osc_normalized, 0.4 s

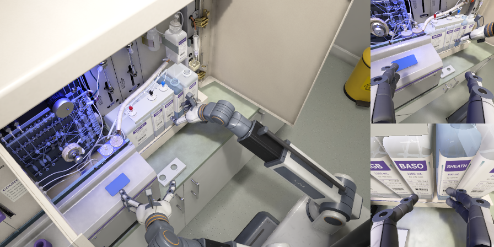R 672 -3 172, 76 7 -65, 8 -100 0, 54, tips 0 -36 145, 12 35 147, -12 35 146. L 477 322 295, 73 -40 -55, -51 -86 -5, 126, tips 0 75 145, 12 -74 147, -12 -74 147. Camera 128 508 1208, 40 -39 -83, -72 -70 -1

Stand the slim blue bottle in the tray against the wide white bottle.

[0.007, 0.004, 0.000, 0.000, 0.000, 0.000, 0.14, 0.000, 0.000, 0.000, 0.000, 0.000, 0.000, 0.000, 0.000, 0.000, 0.000, 0.000, 0.000, 0.000, 0.000, 0.000, -1.00, 0.000, 0.000, 0.000, 0.000, 0.000, 0.000, 0.000, 0.000, 0.000]
